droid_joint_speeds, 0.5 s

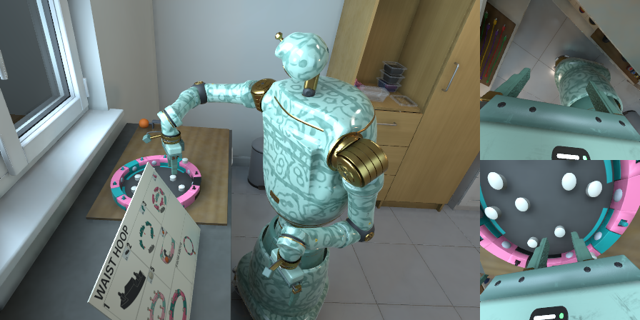R joints 76 60 -71 116 114 -112 91, 451 -281 853, 0 0 -100, -1 -100 0, 44. L joints -16 -1 -1 136 51 -138 52, 254 237 690, 0 0 -100, 0 -100 0, 110. Torso joints 250. Base. Camera 696 665 1533, -42 -73 -54, -89 45 8

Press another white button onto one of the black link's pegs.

[-0.03, -0.01, 0.00, -0.01, -0.04, 0.03, -0.02, 0.60, 0.00, 0.00, 0.00, 0.00, 0.00, 0.00, 0.00, 0.00, 0.000, 0.000, 0.000, 0.000]
